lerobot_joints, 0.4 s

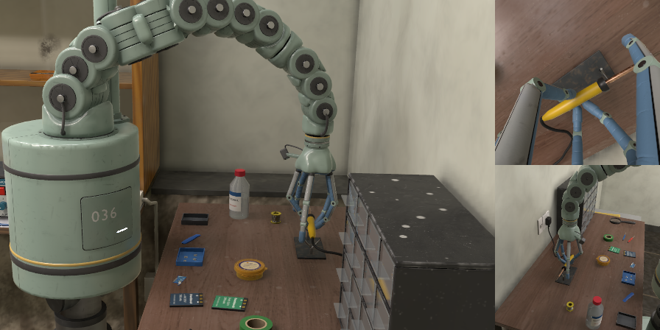R joints -36 22 -18 14 17 18 13, 323 458 74, 0 0 -100, 71 71 0, 15, tips 0 -14 191, 103 -34 189, 8 11 191, -8 11 191, -102 -33 189. Torso joints 190. Camera 1235 -693 626, -68 68 -27, 70 71 3
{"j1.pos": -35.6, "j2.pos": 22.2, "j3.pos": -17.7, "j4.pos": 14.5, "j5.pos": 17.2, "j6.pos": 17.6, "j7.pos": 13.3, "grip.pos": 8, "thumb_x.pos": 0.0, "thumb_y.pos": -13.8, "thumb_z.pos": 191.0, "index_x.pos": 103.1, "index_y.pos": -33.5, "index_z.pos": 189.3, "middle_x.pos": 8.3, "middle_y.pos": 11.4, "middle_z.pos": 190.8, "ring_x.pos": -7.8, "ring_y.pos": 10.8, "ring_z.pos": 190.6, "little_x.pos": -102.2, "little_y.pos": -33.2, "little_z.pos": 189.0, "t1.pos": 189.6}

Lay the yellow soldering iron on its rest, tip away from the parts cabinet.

{"j1.pos": -35.5, "j2.pos": 22.5, "j3.pos": -18.4, "j4.pos": 14.2, "j5.pos": 15.2, "j6.pos": 17.7, "j7.pos": 14.8, "grip.pos": 0, "thumb_x.pos": 0.0, "thumb_y.pos": 2.6, "thumb_z.pos": 184.0, "index_x.pos": 102.9, "index_y.pos": -33.1, "index_z.pos": 189.4, "middle_x.pos": 3.3, "middle_y.pos": -0.6, "middle_z.pos": 185.8, "ring_x.pos": -2.9, "ring_y.pos": -0.1, "ring_z.pos": 185.7, "little_x.pos": -102.7, "little_y.pos": -33.3, "little_z.pos": 188.9, "t1.pos": 189.6}
